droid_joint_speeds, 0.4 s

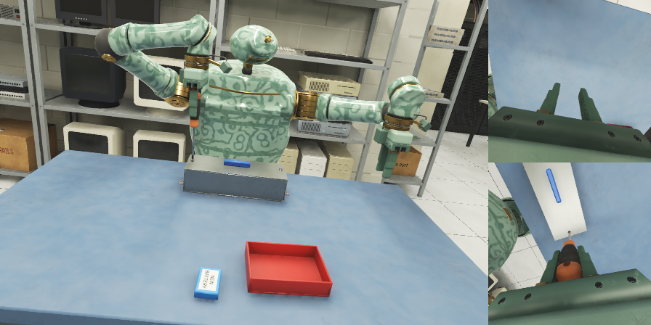R joints 140 38 -91 110 -99 123 -53, 425 -141 230, 1 1 -100, 100 -8 1, 31. L joints 116 64 -81 92 151 -141 -6, 519 398 149, 0 0 -100, 100 -1 0, 36. Torso joints 204. Base. Camera 1380 -23 463, -93 4 -36, 0 99 12

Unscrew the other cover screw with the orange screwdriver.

[0.06, -0.01, -0.08, -0.01, 0.07, -0.09, -2.09, 1.00, 0.00, 0.00, 0.00, 0.00, 0.00, 0.00, 0.00, 0.67, 0.000, 0.000, 0.000, 0.000]
